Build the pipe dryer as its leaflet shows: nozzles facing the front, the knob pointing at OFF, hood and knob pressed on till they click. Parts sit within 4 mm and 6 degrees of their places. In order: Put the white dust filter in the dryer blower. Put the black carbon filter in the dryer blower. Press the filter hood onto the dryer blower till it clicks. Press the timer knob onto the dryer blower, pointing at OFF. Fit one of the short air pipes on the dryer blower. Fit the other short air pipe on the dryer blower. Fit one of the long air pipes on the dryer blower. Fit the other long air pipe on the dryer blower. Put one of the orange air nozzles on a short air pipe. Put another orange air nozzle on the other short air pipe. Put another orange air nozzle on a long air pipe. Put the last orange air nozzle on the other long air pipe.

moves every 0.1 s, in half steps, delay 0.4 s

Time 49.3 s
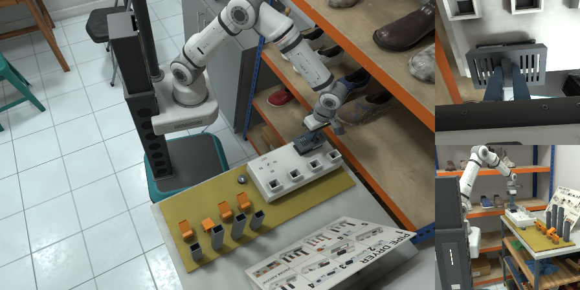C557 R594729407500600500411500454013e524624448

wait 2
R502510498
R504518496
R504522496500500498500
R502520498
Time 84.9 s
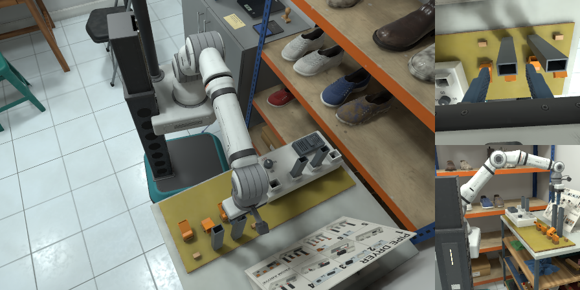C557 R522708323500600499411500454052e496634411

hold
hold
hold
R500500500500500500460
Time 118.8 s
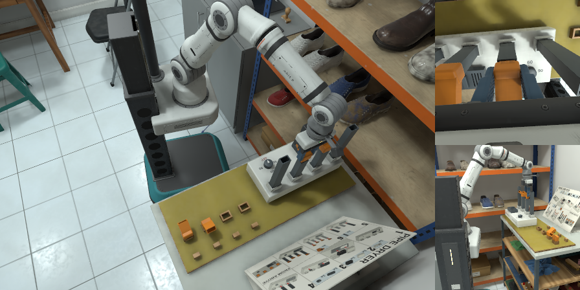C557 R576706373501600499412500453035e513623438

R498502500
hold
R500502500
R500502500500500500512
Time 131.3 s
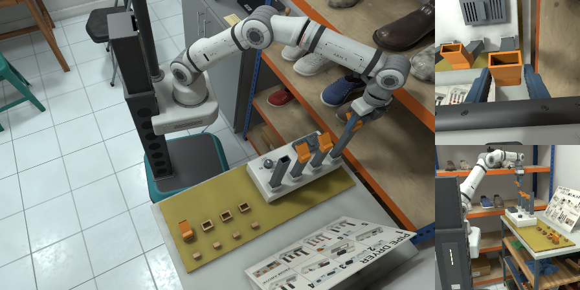C557 R616691394500600500589500546047e536636441

R421484458500552500500
R407504450500560500500
R407516450500562500500
R409522450500562502500
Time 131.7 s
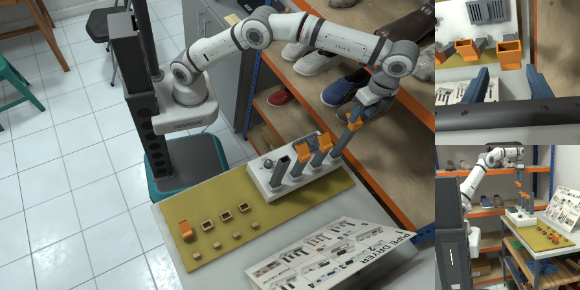C557 R612676392500600500592500539054e533634440

R407522450500562502500
R407522450500560500500
R407522450500560500500
R407522452500562502500
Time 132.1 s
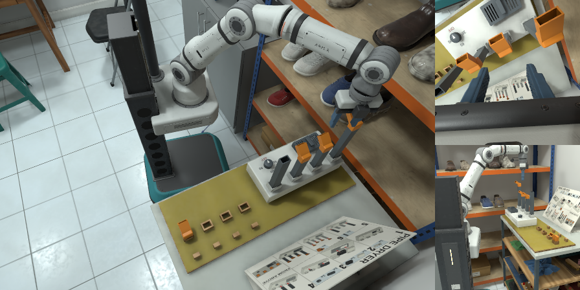C557 R593678381501600500600499494054e520625440

R407524452500562502500
R409526450500560502500
R409528450500560502500
R409532450500560500500
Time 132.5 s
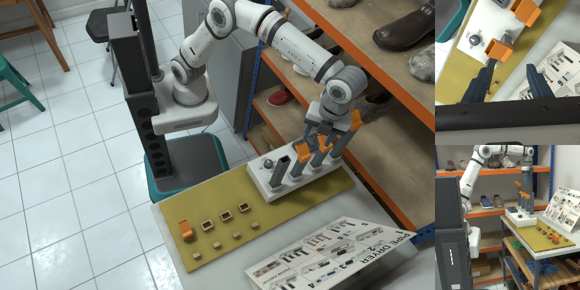C557 R572683371501600500586499450054e509621439

R409536452498560500500
R411542454500558502500
R413546454500556502500
R415548454500556502500
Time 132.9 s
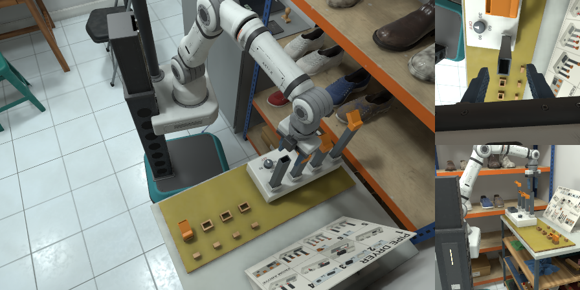C557 R555688361500600501559500420054e503619437

R415548454500556500500
R415552454500556500500
R415552454500556502500
R417552456500556502500
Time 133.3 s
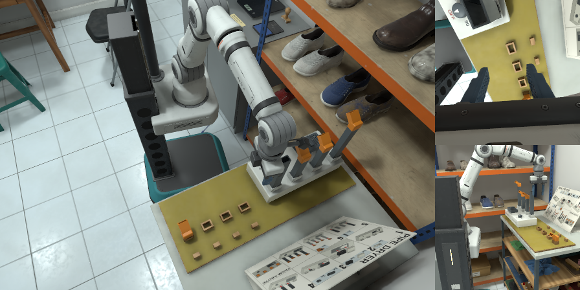C557 R533699349501600500513500401054e495620431

R417552456498556502500
R415552456498556502500
R415550456500556500500
R417554454500554500500
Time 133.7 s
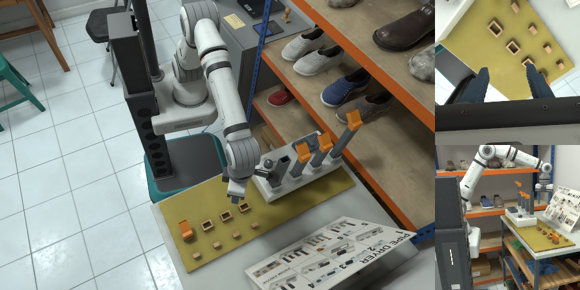C557 R515710339501600501471501404054e490624423

R421556456500552500500
R431552465500546502500
R445548471500538502500
R462542479498526500500
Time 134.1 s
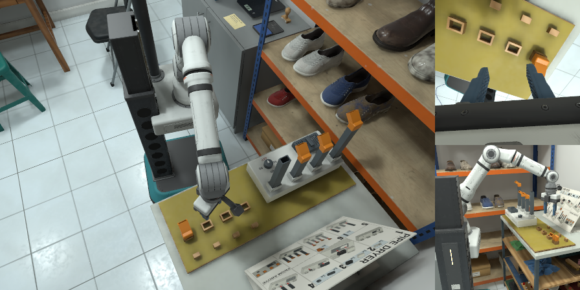C557 R498720331501600500438501422054e485628416

R478534488498514500500
R492518496
R500506500
hold
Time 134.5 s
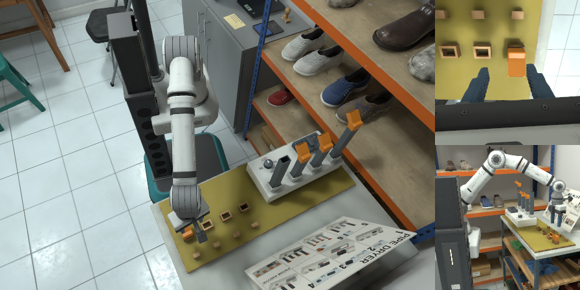C557 R483731323500600501415501448054e480635407

hold
R498512504
R498526508
R498540508
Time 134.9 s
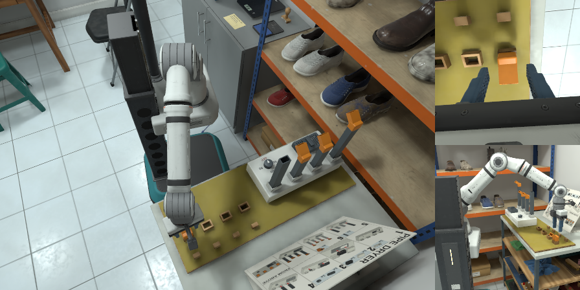C557 R481736321500600500411500454054e478637404

R498548504
R500546502
R500538500
R500530500
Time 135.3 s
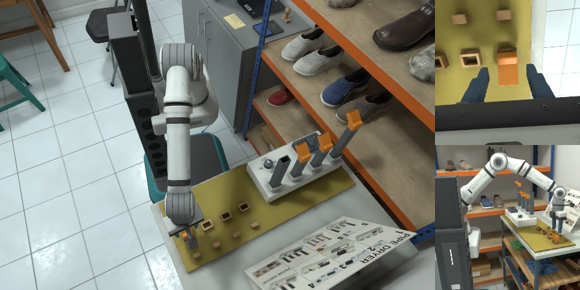C557 R480739322500600500412500453054e478638404

R500522500
hold
hold
R500500500
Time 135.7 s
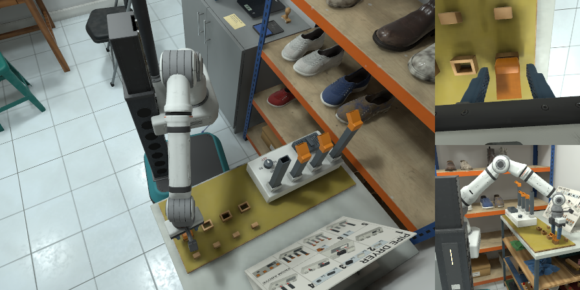C557 R480749322500600500412500453054e478641401

hold
hold
hold
R500500500500500500460
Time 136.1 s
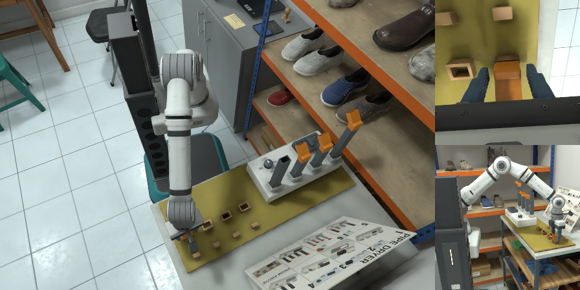C557 R480752322500600500412500453054e478642400

R500500500500500500460
R500498500500500500460
R500498500500500500460
R500500500500500500461
hold
R500488500
R500466500
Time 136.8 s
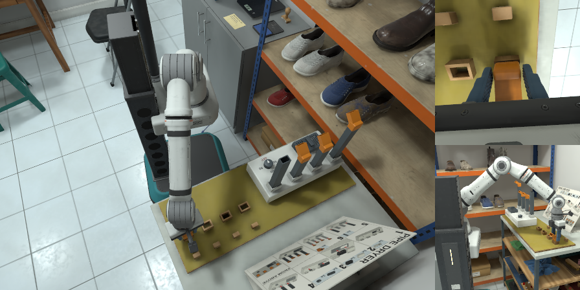C557 R480752322500600500412500453039e478642400

R506442502
R514424508
R532418517
R552422525
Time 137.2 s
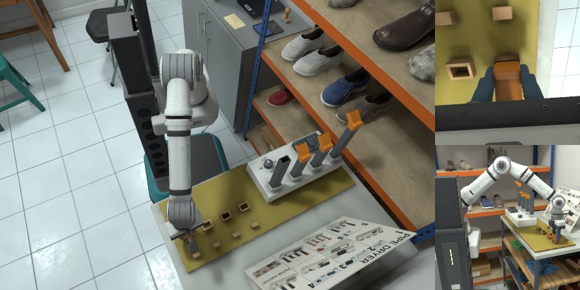C557 R480750322500600500412500453035e478641401

R567428533
R573434537
R575438540
R575440540
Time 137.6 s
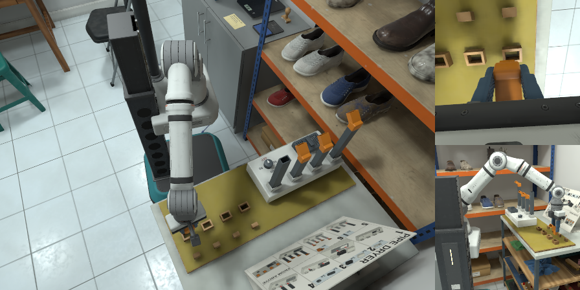C557 R485734325500600499412500453035e481633409

R577440540
R577440540
R577440538
R575440540
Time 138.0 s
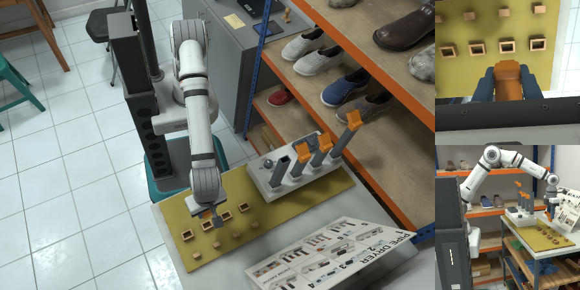C557 R499721332500600500412500453035e486627417

R575440540
R577440540502502502500
R577440540
R577442540500500500500
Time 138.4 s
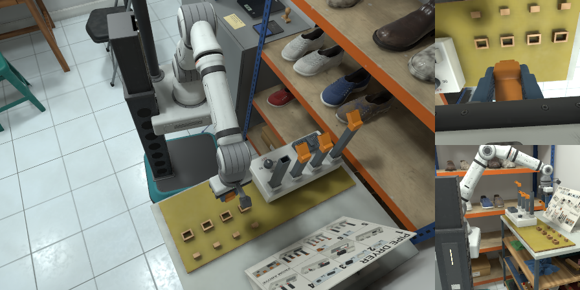C557 R517706342500600500412500453035e492621428

R577440540
R577442540
R573452537
R567466535
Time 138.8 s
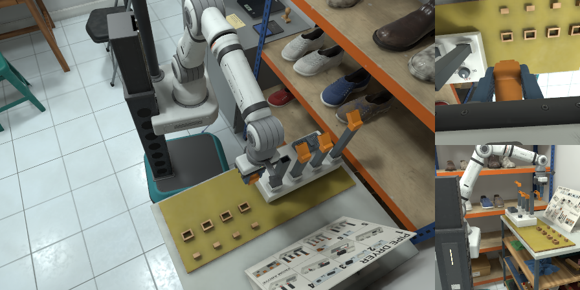C557 R534693351499600500411499454035e497619434

R549488527
R530514515
R512522506
hold
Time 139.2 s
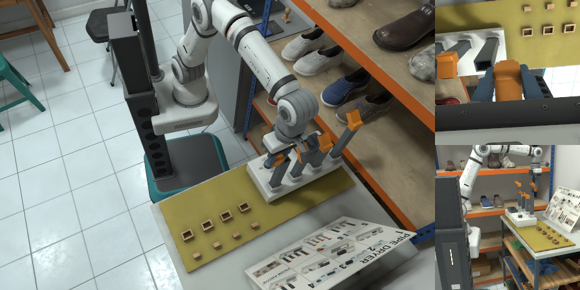C557 R550682359499600500411499454035e502619437

R500502500
hold
hold
hold
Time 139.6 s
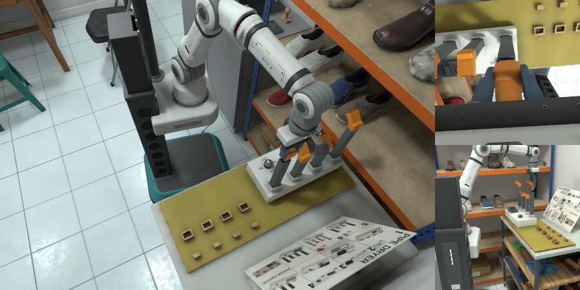C557 R556684362499600500411500454035e503619438

R500502502
R498506504
R498508504498500498500
R500508504
R500510502
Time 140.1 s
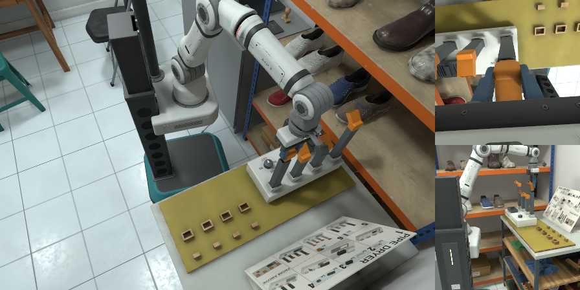C557 R556684362500600500411500454035e503619438

R500514500
R500514500
R500512500
R500512500
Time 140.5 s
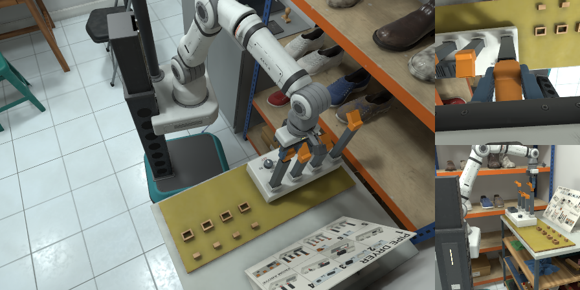C557 R556686363501600499411500454035e503618439

R500514500
R500512500
R500510500
hold
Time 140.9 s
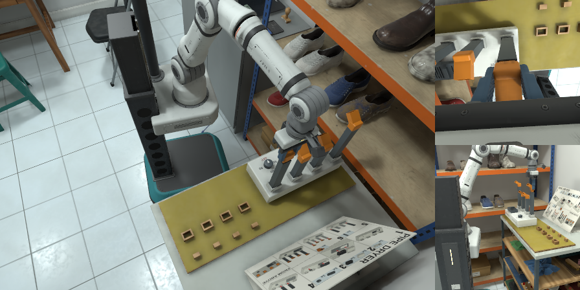C557 R556689363501600499411500454035e503619438

hold
R500502500
hold
R500502500500500500512
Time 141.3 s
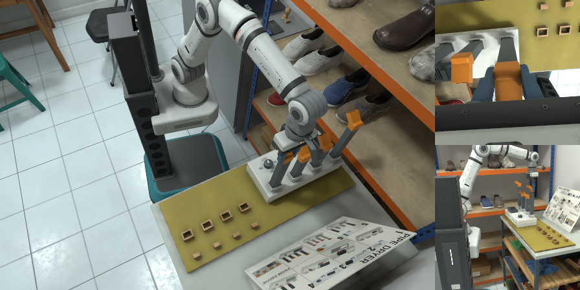C557 R556691363501600499411500454035e503619438

hold
hold
hold
hold
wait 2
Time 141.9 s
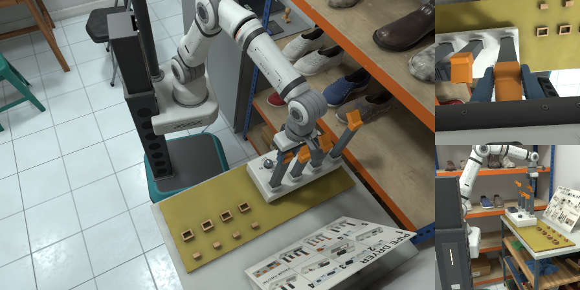C557 R556691363500600499411500454042e503619438

hold
R500478500500500500540
R500452500500500500540
R496428504500500500540
R492418512500500500540
R473426537500500500540
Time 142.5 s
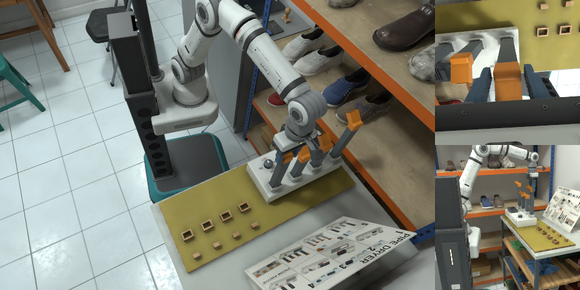C557 R556691363500600499411500454047e503619438

R455444565500500500536
R442460581
R442470581
R449478573
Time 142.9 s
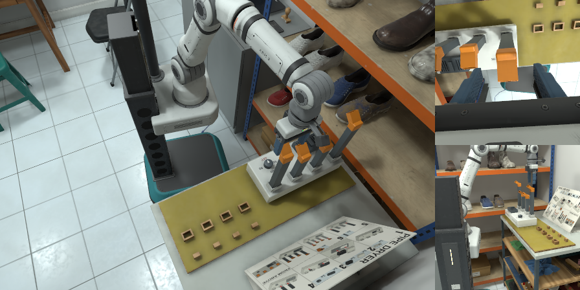C557 R553674367500600499411500454083e500616443

R455482563
R465488547
R475492534
R488496518
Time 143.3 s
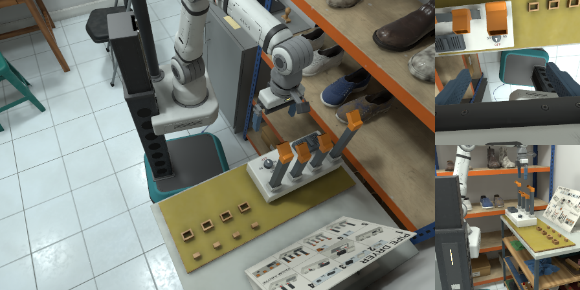C557 R543667382501600499411500454110e490610456

hold
hold
hold
hold
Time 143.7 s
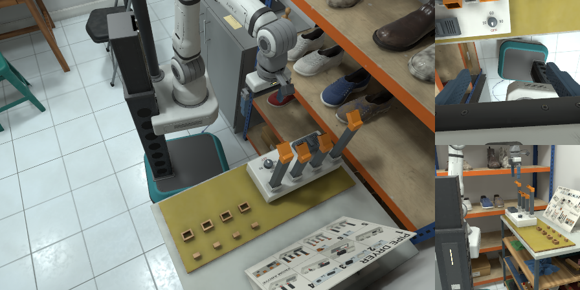C557 R535665392501600499411500454110e482608468

hold
hold
hold
hold
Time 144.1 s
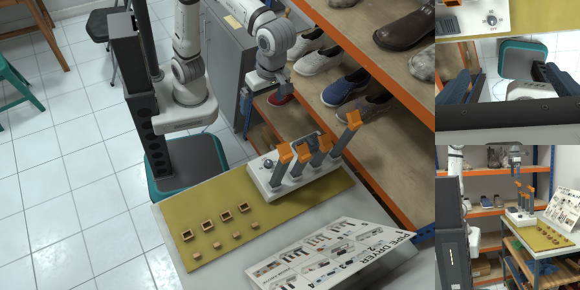C557 R536665392501600499411500454110e482608467

hold
hold
hold
hold
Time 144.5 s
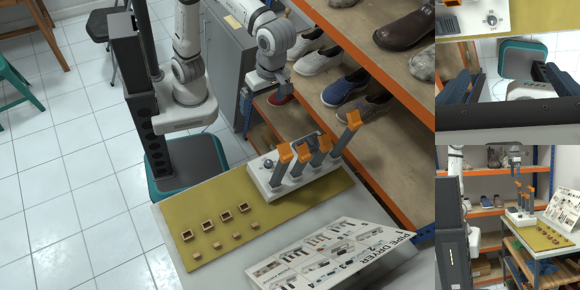C557 R536665392501600499411500454110e482608467

hold
hold
hold
hold
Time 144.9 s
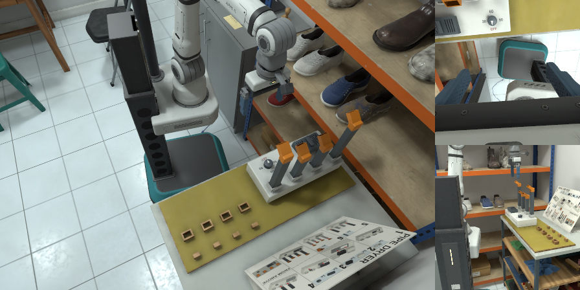C557 R536665391501600499411500454110e482608467

done
